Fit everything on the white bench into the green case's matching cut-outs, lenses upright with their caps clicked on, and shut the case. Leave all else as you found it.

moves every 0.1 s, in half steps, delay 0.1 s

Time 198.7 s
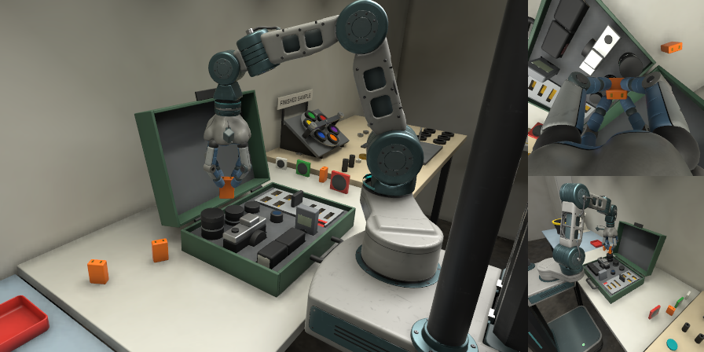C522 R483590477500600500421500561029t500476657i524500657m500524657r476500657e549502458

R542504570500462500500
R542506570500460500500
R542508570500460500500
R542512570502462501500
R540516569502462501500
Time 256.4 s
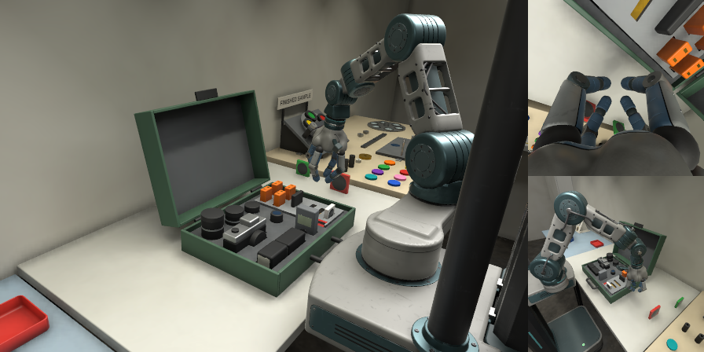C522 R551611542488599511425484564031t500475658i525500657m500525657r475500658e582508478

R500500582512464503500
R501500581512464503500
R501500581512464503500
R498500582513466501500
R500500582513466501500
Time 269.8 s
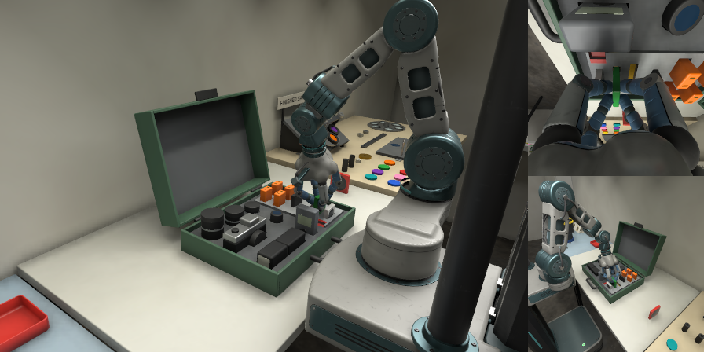C522 R544613498521593529481475595016t500483656i519500656m500518657r482500656e571500454

R500510500i487500494m501487494r513500494
R500510500
R500510500
R500510500
R498510499
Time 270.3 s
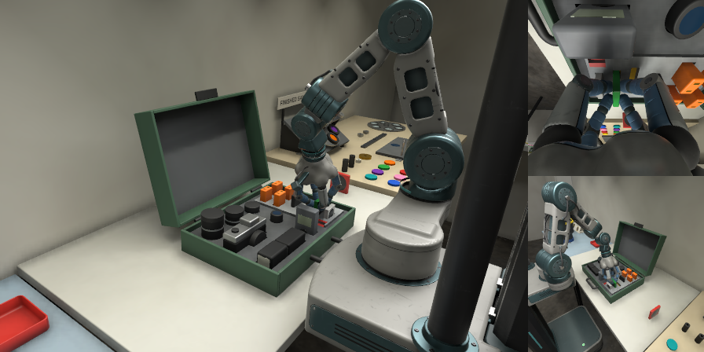C522 R544616498521593529481475595016t500483656i519500656m500518657r482500657e569501455

R498508499
R500500500
hold
hold
hold
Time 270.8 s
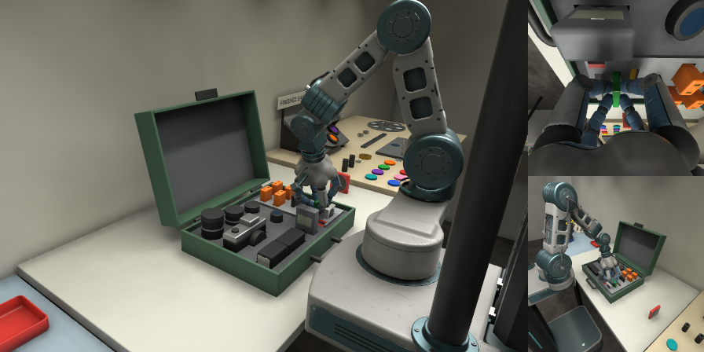C522 R544616498521593529481474595016t500483656i519500656m500518657r482500657e568501455

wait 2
R500500500i488499494m501489494r511499494
Rt500504499i494500498m500495498r505500498
R500498500t500499500i501500500m500501500r499500500
R500496500t500497500i503500500m500503500r497500500
R497486497t500496500i504500500m500504500r496500500
R496474494498498499500
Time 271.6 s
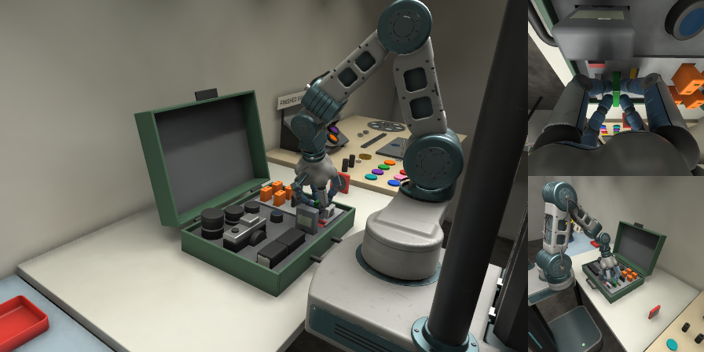C522 R544616498521593529481475595021t500480657i521500656m500521657r480500657e569500455

R496464498496492498500
R500462511494488498500t500499500i499500500m500501500r498500500
R510474528492480499500t500498500i500500501m500501500
R518488545488474497500i501500501m500502501r498500501
R525498554487470495500t500498501
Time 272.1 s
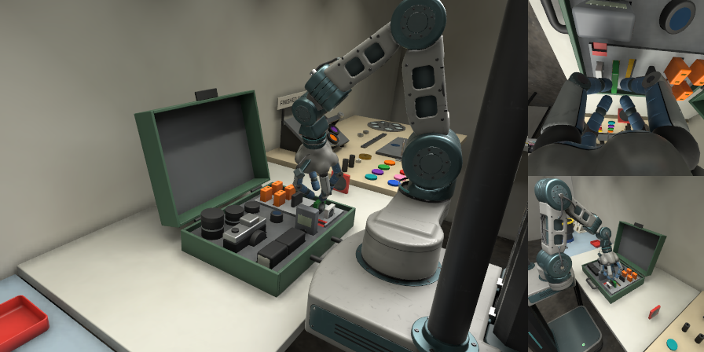C522 R544608500519594527472479594026t500478657i523500656m500523657r477500657e575499453

R525502558487466495500
R527502559488466497500i501500500r499500500
R527500559487466499500t500499500
R525500558487466499500
R525502558490466498500
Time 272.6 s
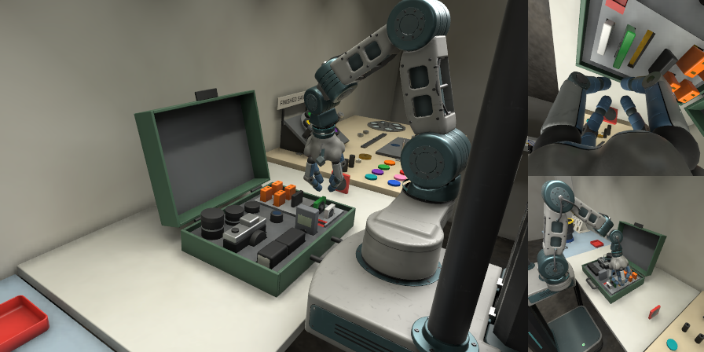C522 R551608515515597520445492583030t500476658i524500657m500525658r475500658e577500460

R528502557490466498500
R526502557489464500500
R525500558491464501500
R527500559491466501500
R527502559491466501500
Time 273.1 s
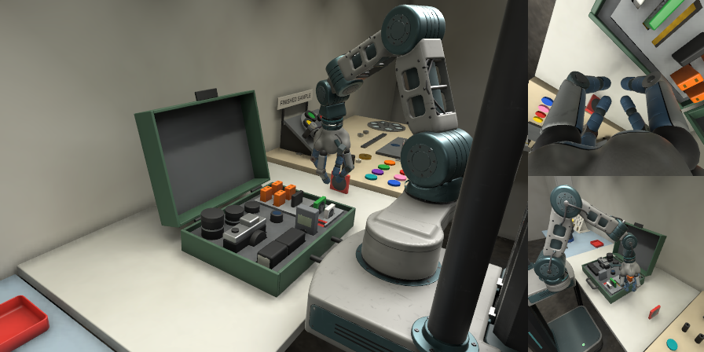C522 R558608532510599513419500558031t500475657i525500657m500525658r475500658e578504472

R525502558491464501500
R525502558491464501500
R525502558493466501500e512530544
R527502559492466503500
R528502557492464503500
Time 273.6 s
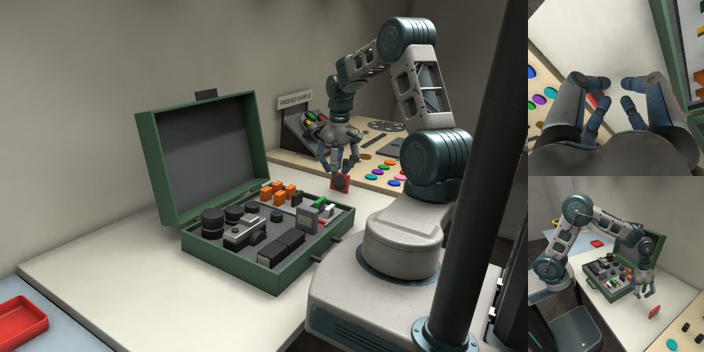C522 R564609547506600507405504532031t500475657i525500657m500525658r475500658e579509482

R525502558492464503500
R523502558494466504500
R524506551494468504500
R521512543497474503500
R512522529499484502500
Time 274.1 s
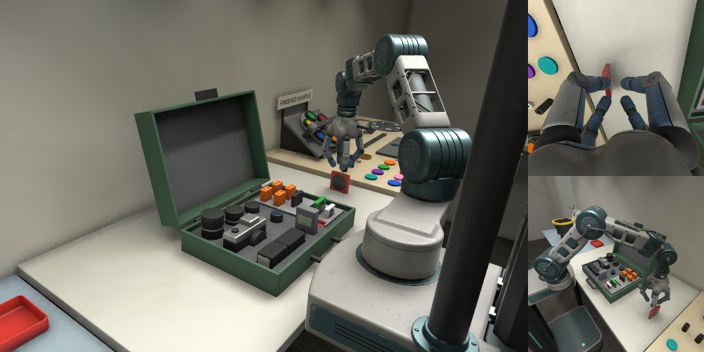C522 R571609562502600501400502500031t500475657i525500657m500525658r475500658e582519495

R505528513499492502500
R500520504
hold
hold
hold
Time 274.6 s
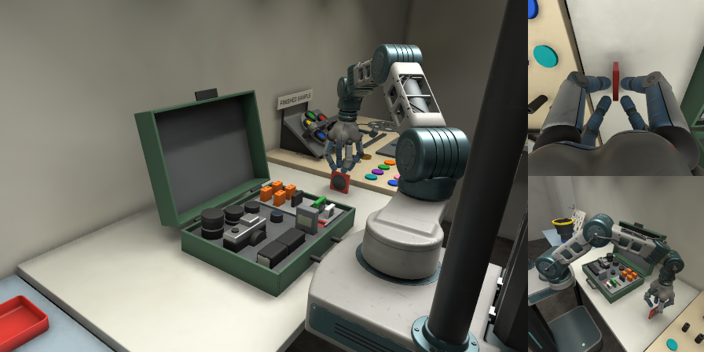C522 R573614566500600499400500492031t500475657i525500657m500525658r475500658e582523499

hold
R500514500500502500500
R499528502
R499530502500502500500
R500524500
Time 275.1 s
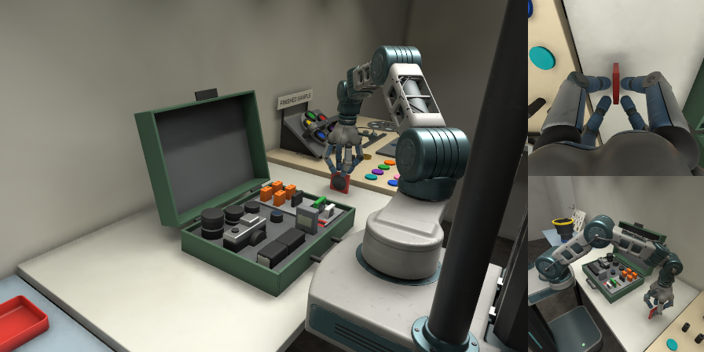C522 R573618566500600499400500493031t500475657i525500657m500525658r475500658e582524500

R501514498
hold
R500500500
hold
Rt500505500i496500500m500494500r505500500
hold
Rt500505500i496500500r505500500
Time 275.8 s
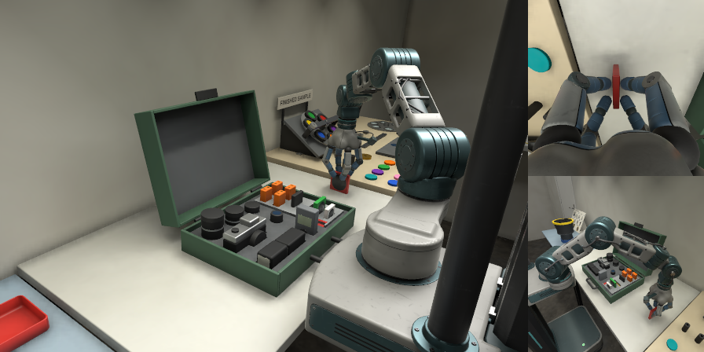C522 R573621566500600500400500493026t500477658i523500657m500523658r477500658e582526501

Rt500505500i496500500m500494500r505500500
Rt500501500i495500500m500499499r501500500
Rt500502499i497500499m500495498r504500498
Rt500506497i492500496m500490495r510500495
Rt500510495i487500493m500484492r515500492
R500498500t500510495i486500492m500484492r516500492
R500486500r515500493
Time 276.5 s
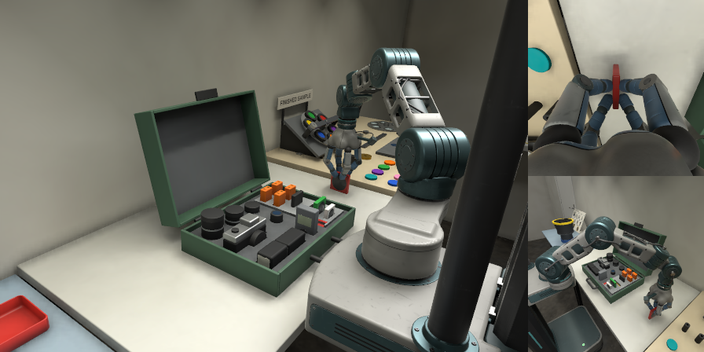C522 R573621566500600500400500493017t500482657i519500657m500518657r481500657e582526501

R499472497500502500500r514500493
R494464489500508500500
R488462477500516500500
R480470465500524500500e499472467
R474478454500530500500e499472462
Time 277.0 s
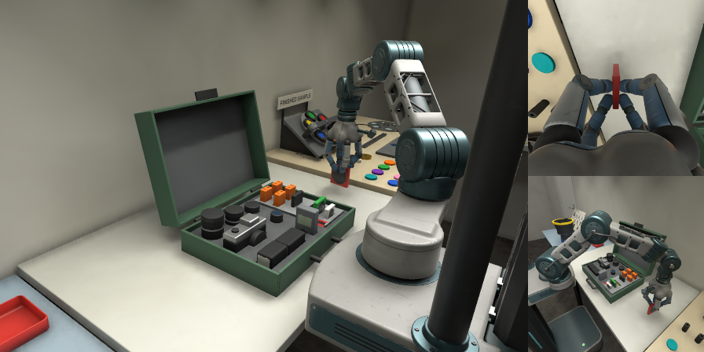C522 R571613563500600500400500502017t500482657i519500656m500518657r481500657e582521498

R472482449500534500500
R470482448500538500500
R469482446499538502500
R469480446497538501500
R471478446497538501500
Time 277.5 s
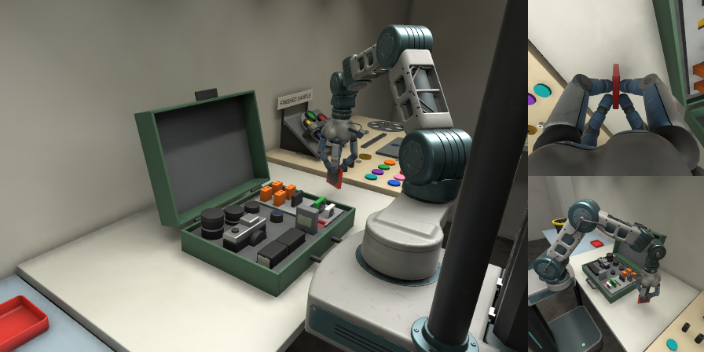C522 R563608549500600501406500534017t500482657i519500656m500518657r481500657e581512487

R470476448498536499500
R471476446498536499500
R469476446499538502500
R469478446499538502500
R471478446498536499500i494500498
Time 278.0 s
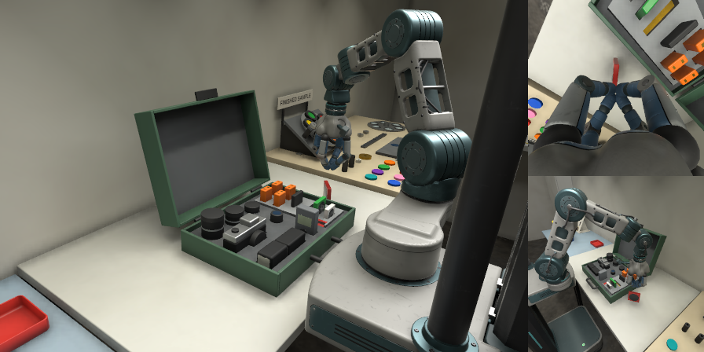C522 R555602534499600501424499565003t500488654i511500653m500510654r489500653e580505475

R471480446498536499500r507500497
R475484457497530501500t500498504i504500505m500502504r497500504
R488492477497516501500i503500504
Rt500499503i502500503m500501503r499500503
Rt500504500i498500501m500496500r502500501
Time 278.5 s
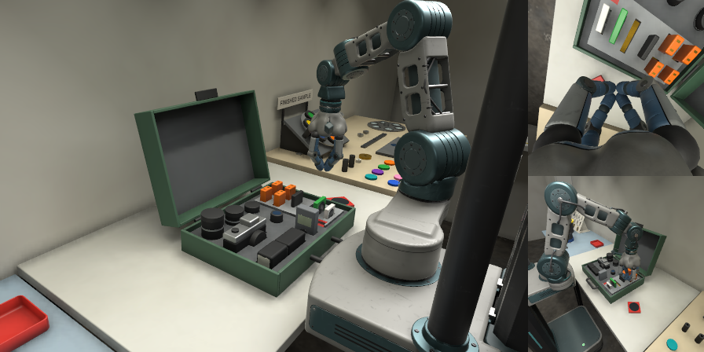C522 R549598524500600500442500581007t500486658i514500657m500512658r486500657e579501467

R500500500500500500500t500505500i496500501m500495500r504500501
Rt500505500i496500500m500494500r505500500
Rt500491500i508500500m500510500r492500500
Rt500479499i520500499m500522499r480500499
Rt500469500i527500499m500531499r474500499
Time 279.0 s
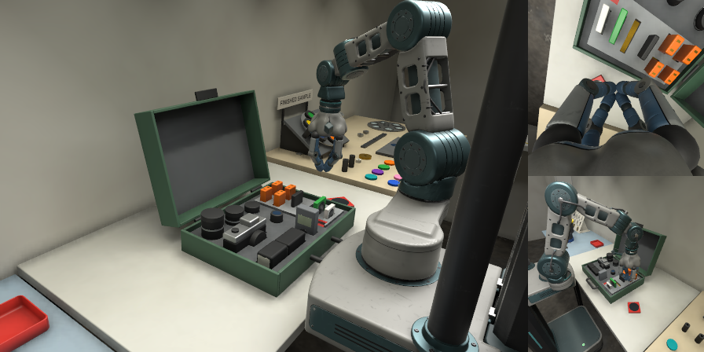C522 R549598524500600500442500581010t500485658i516500658m500514659r485500658e579501467

Rt500463499i537500499m500537499r462500499
Rt500462500i540500500m500540499r459500500
Rt500472499i532500499m500531499r467500499
Ri519500499
Rr492500499
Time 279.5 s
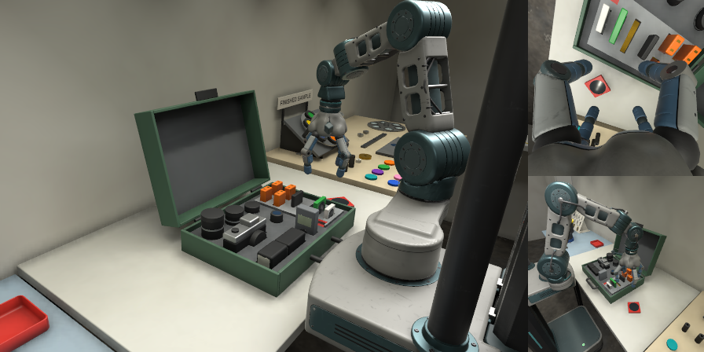C522 R549598524500600500442500581115t500432658i566500657m500566658r433500658e579501467

Ri503500500
hold
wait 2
R507506505501494498500t500509500i491500500m500492500r509500500
R514514513502488496500t500512500i488500500m500488500r512500500
R522526520500480494500t500512500i488500500m500488500r512500500
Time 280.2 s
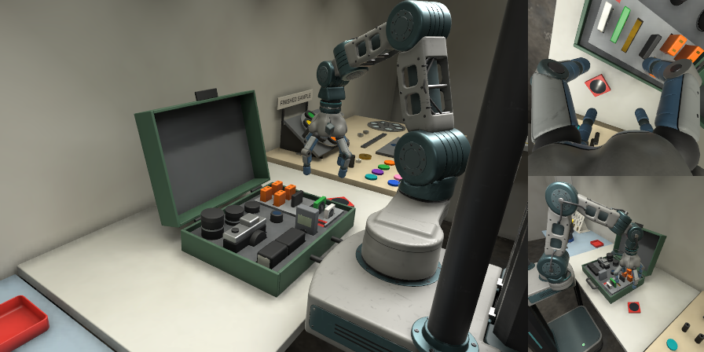C522 R550599525500600500439500580112t500435657i566500657m500566658r434500657e579501467

R528538527500474494500t500512500i488500500m500488500r512500500
R532548531501472492500t500512500i488500500m500488500r512500500
R534550532501470492500t500512500i488500500m500488500r512500500
R536550533499468491500t500512500i488500500m500488500r512500500
R534552532499468491500t500505500i489500500m500489500r511500500
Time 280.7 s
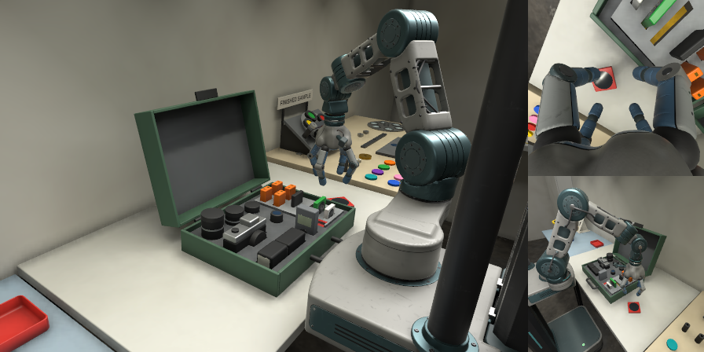C522 R559610532507600501422505562075t500454657i548500657m500548658r452500657e577505475

R528556525499474491500t500505500i495500500m500495500r505500500
R520556519500482494500t500501500i499500500m500499500r501500500
R509548510502490496500t500505499i496500499m500495499r504500499
R503538503t500501500i499500500m500499500r501500500
R501520498t500504499i493500498m500493498r507500498
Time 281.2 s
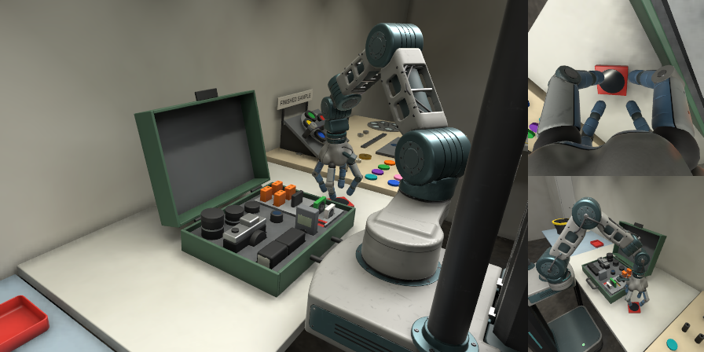C522 R564625538512599502412510547058t500462657i540500657m500539657r461500657e574512486

R501506498t500499500i501500500m500500501r499500500
Ri500500501m500500501r500500501
Rt500498501m500502501r498500501
hold
R498508499
R498516499
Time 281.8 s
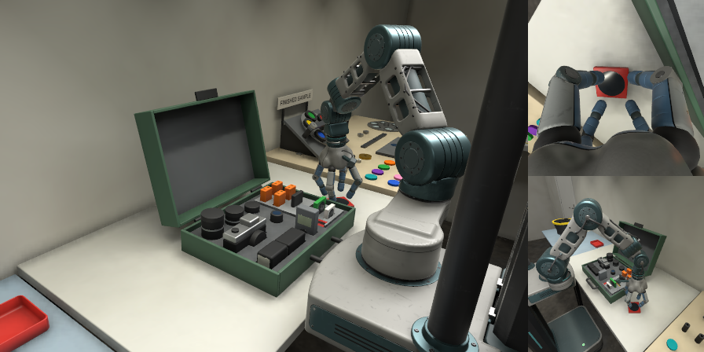C522 R564626538512599502412510547059t500461658i539500658m500539658r461500657e574513486

R498520499
R500518500
R500514500
R500508500
R500504500
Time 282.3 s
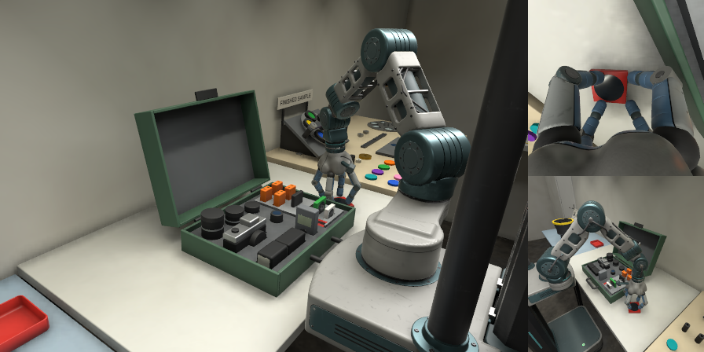C522 R564631538512599502412510547059t500461658i539500658m500539658r461500657e573515488

hold
R506500502
R514500504
R526500506
R531500509
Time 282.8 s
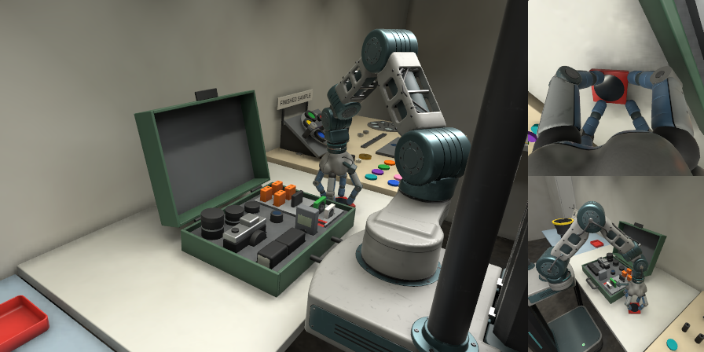C522 R566631538512599502412510547059t500461658i539500658m500539658r461500657e573515489

R527500509
R517498505
R507494503
R502492501
R498494499
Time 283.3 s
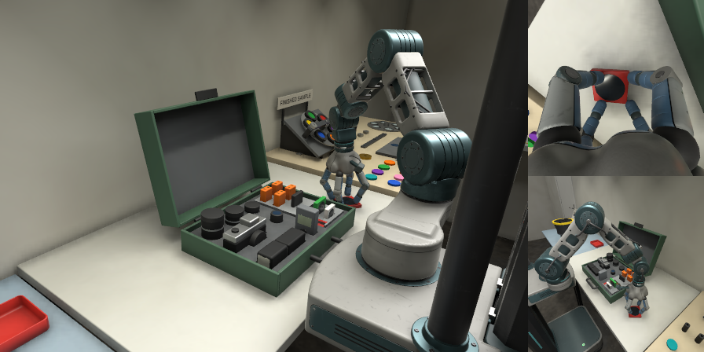C522 R571630540512599502412510547059t500461658i539500658m500539658r461500657e577515489

hold
hold
hold
R502484501500504500500t500490500i510500500m500511500r489500500
R502470501501508503500
R502474501503518503500r491500500
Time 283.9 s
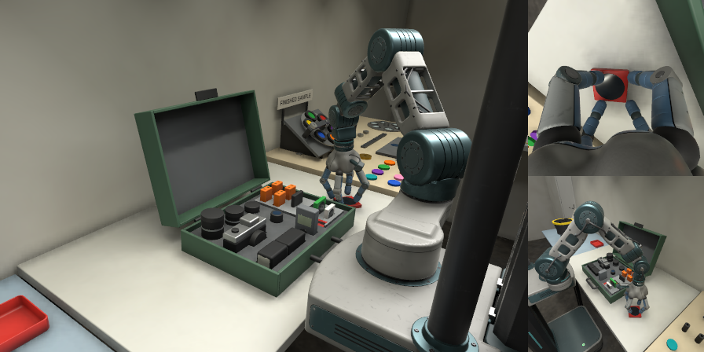C522 R571629540512599502413510548062t500459658i540500658m500540658r460500658e577514488

R504486500502526505500e517498490
R504492502500532504500
R508490501502534505500
R506492502501536507500
R506492500501536507500
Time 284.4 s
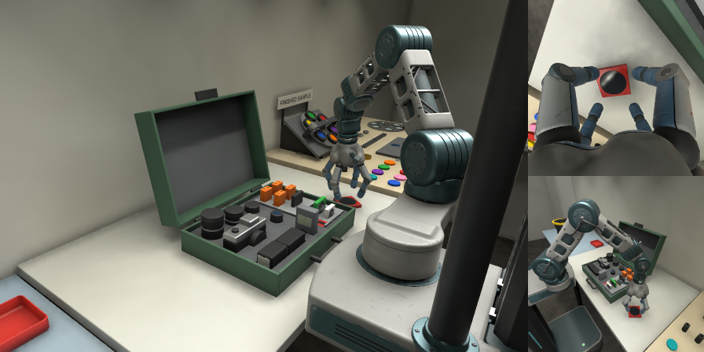C522 R572624540509600501427505568080t500451658i549500658m500550658r451500658e580512486

R506492502502536505500
R506492502502534505500
R506492502500534506500
R506492500500536506500
R506496502500532504500
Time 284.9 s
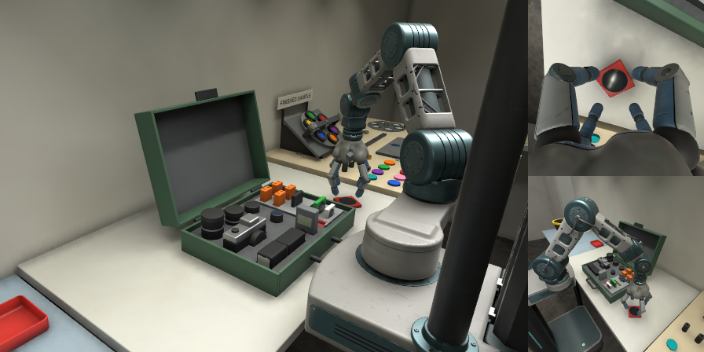C522 R574622540503600501453501588080t500451658i549500658m500550658r451500658e583511485

R504504500500526504500
R504518502498516504500
R502526501499508502500
R500520500
hold
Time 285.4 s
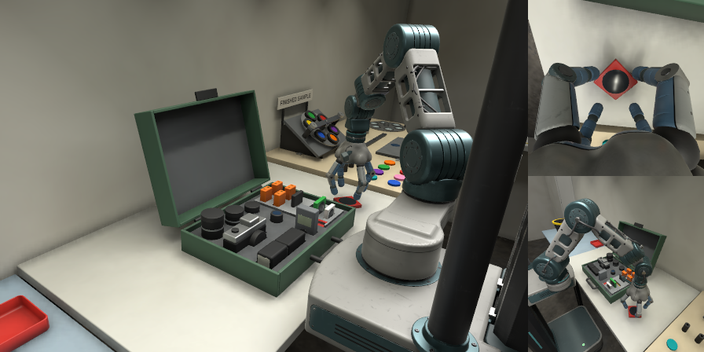C522 R574625541500600500472500596080t500451658i549500658m500550658r451500658e584512488

hold
hold
Ri501500500r499500500
Rt500493502i511500501m500506502r490500502
Rt500479503i533500501m500520503r463500500
Rt500465502i554500493m500531502r446500493
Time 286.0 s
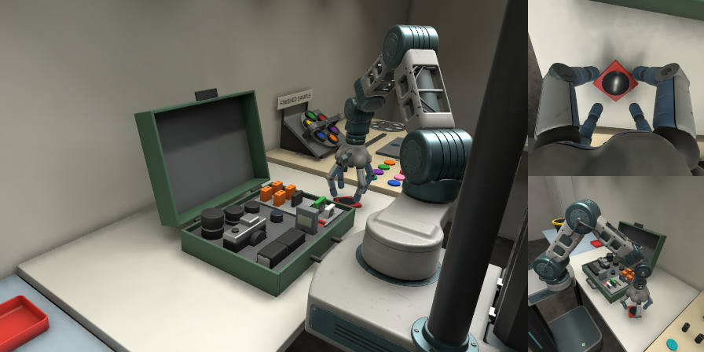C522 R575625541500600500472500596082t500450658i551500658m500551658r449500658e584512487

Rt500466498i561500482m500533499r439500482
Rt500477497i546500479m500528497r460500484
Rt500488497i525500485r475500485
Ri512500491r488500491
hold
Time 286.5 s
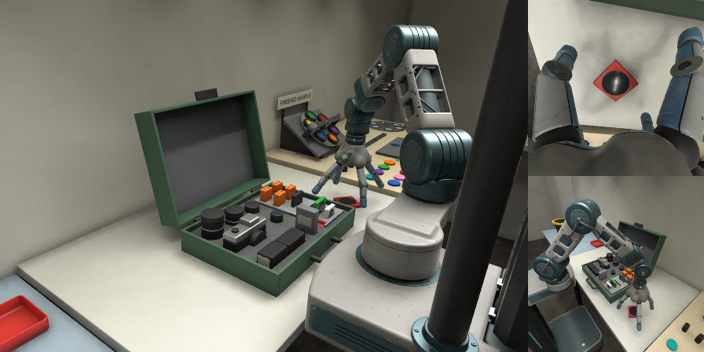C522 R575625541500600500472500596160t500407658i620500641m500592658r381500642e584512487

R500498500t500506500m500494500
R500488500t500512500m500488500
R500480500t500511500
Rt500511499m500491499
R500500500t500511500m500490499
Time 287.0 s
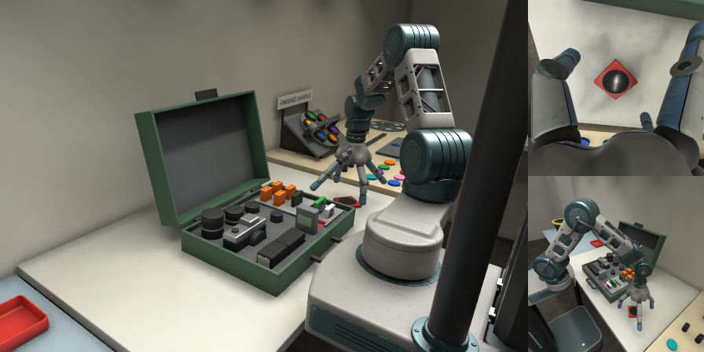C522 R575623541500600500472500596148t500417658i624500638m500584658r376500638e584511486

R500512500t500511500m500490500
R498518499t500512500m500489500
Rt500511500m500489500
R500504500t500511500m500489500
Rt500512500m500489500
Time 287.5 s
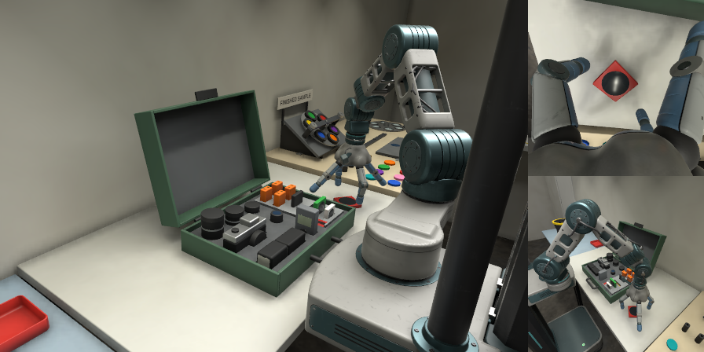C522 R574625541500600500472500596116t500434658i624500638m500570658r376500638e584512487

Rt500512500m500489500
Rt500506500m500489500
Rt500505500m500489500
Rt500503499m500497499
Rt500508499i498500502m500493499r502500502
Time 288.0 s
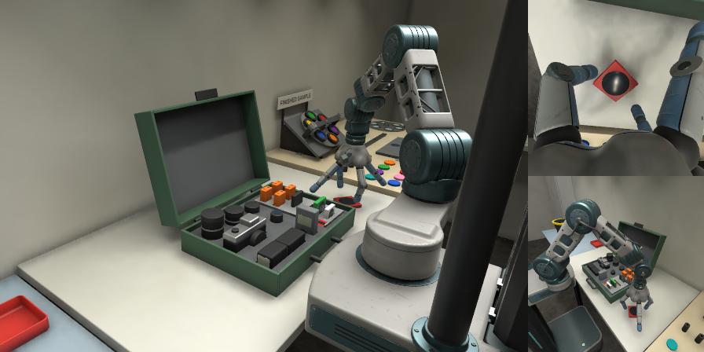C522 R574625541500600500472500596087t500448658i624500638m500554658r376500638e584512487

Rt500503499i499500500m500496499r500500499
R500504500t500500501i500500499m500498500
R500510500t500497501i501500499
R500512500
R500510500
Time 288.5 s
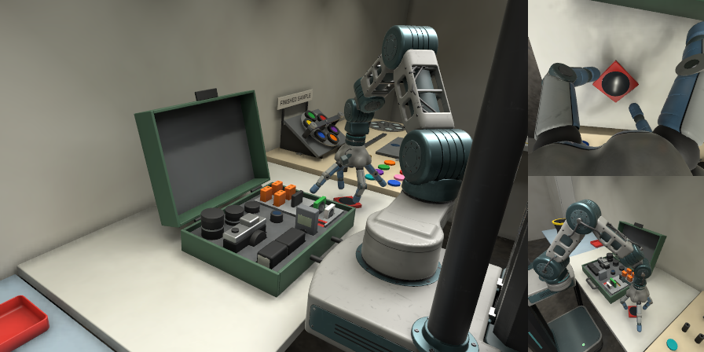C522 R574627541500600500472500596079t500451658i624500638m500549657r376500638e584513488

R500510500
R502512501
R502512501
R500510500
R500510500
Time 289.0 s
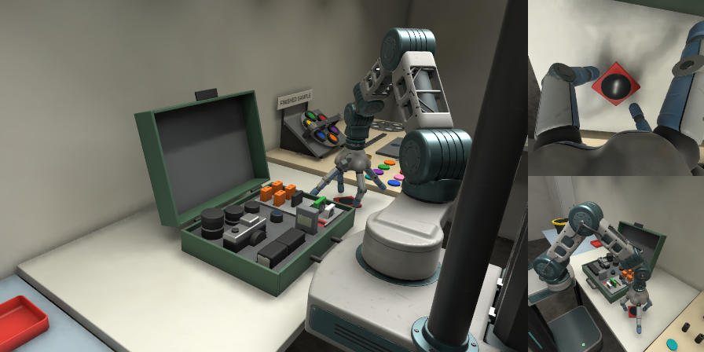C522 R575630541500600500472500596080t500450658i624500638m500549657r376500638e584514490

R500512500
R500512500
R500510500
R500510500
R500510500
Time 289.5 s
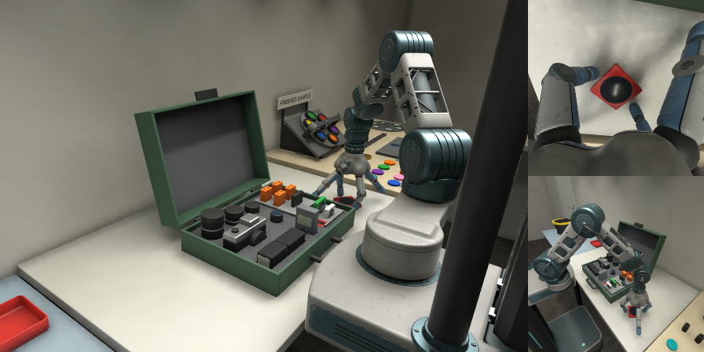C522 R575633541500600500472500596080t500450658i624500638m500549657r376500638e583516492

hold
R500500500
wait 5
Rt500505499m500496500
R498500499t500505500m500495500
Rt500505500
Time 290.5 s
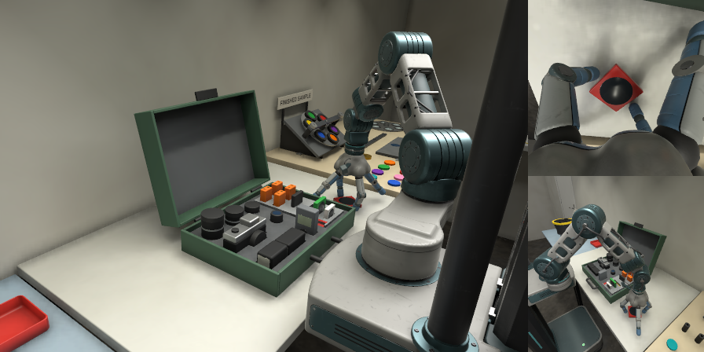C522 R575634541500600500472500596077t500453657i624500638m500548657r376500638e583516492

Rt500504500m500495500
Rt500505500m500495500
Rt500505500m500495500
Rt500505500m500495500
Rt500502499i499500501m500497499
Ri495500504m500496499r503500502
R500498500i494500505r504500503
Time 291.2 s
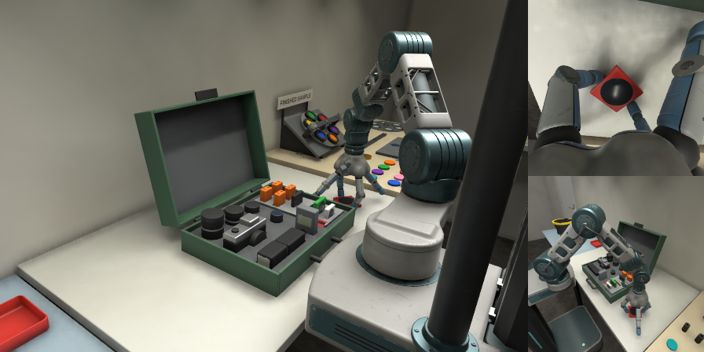C522 R575633541500600500472500596065t500459658i624500638m500543658r376500638e583516492

R500492500i494500505r505500504
R500484500t500502500i495500504m500496499r505500504
R500480500i495500504
R500478500r504500503
R498476499r504500503
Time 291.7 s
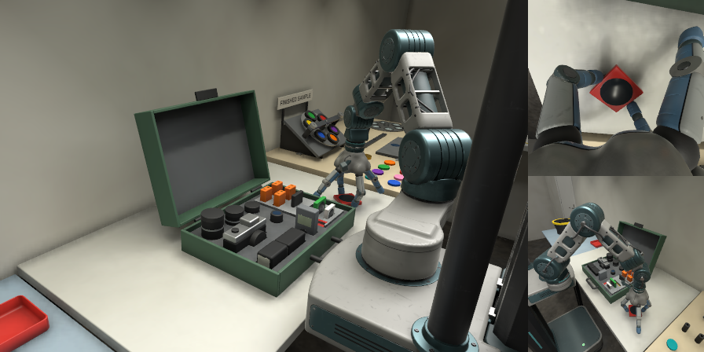C522 R575630541500600500472500596065t500458657i616500645m500542657r382500643e584514490

R498478499
R498484499
R500490500
hold
hold
